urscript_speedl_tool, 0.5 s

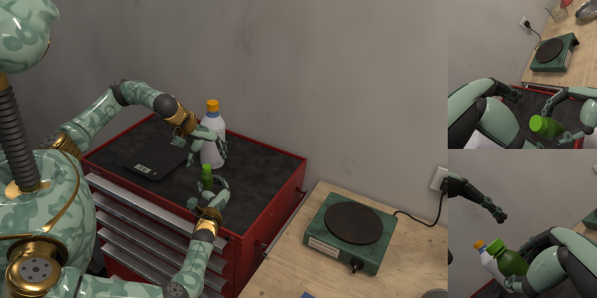R -30 690 817, -46 3 89, 89 -2 46, 26, tips 13 19 104, 18 58 105, 2 58 105. L -33 618 819, 0 100 0, -89 0 -45, 81, tips 13 10 103, 17 -87 105, 3 -89 105. Camera 867, 1 58 81, 100 -2 0

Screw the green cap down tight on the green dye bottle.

speedl(in_tool([0.000, 0.000, 0.000, 0.00, 0.00, 0.00]), a=5) # right
rq_move(220) # right
set_thumb([0.000, 0.000, 0.000]) # right
set_index([0.000, 0.000, 0.000]) # right
set_middle([0.000, 0.000, 0.000]) # right
speedl(in_tool([-0.001, -0.001, 0.017, 0.00, 0.00, 0.00]), a=5) # left
rq_move(36) # left
set_thumb([0.000, -0.021, 0.004]) # left
set_index([-0.001, 0.012, 0.002]) # left
set_middle([0.000, 0.010, 0.000]) # left
